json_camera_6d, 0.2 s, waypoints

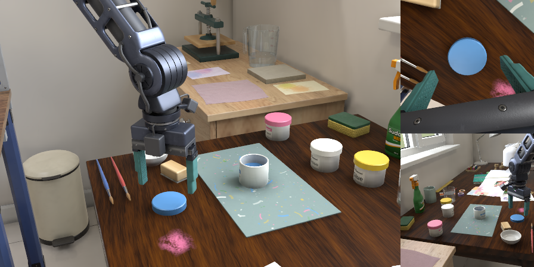R -65 94 856, 4 91 40, 92 12 -36, 96. Camera 486, -3 -91 -40
{"arm": {"position": [-0.065, 0.094, 0.856], "rotation": [0.382, -0.385, 0.840, 0.924, 0.124, -0.363], "gripper": 0.096}}

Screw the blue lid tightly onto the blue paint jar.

{"arm": {"position": [-0.064, 0.106, 0.862], "rotation": [0.382, -0.385, 0.840, 0.923, 0.123, -0.364], "gripper": 0.096}}
